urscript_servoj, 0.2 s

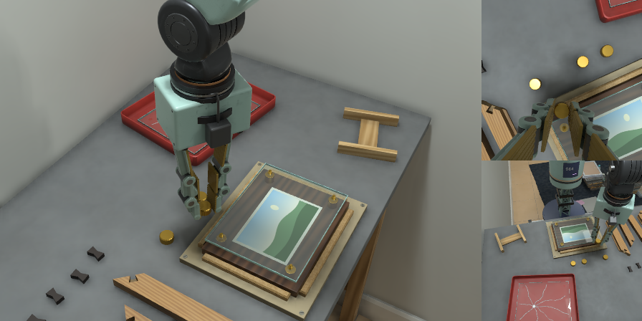R joints 4 45 101 0 33 -151, 827 -56 100, 2 0 -100, -54 -84 -1, 24. Torso joints 168. Camera 456 507 808, 35 -65 -68, -87 -49 2
servoj([0.0692, 0.7888, 1.7568, -0.0019, 0.5805, -2.6347])
rq_move(220)
set_torso([0.168])

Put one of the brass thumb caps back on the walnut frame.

servoj([0.0560, 0.7682, 1.8221, -0.0073, 0.5560, -2.7430])
rq_move(255)
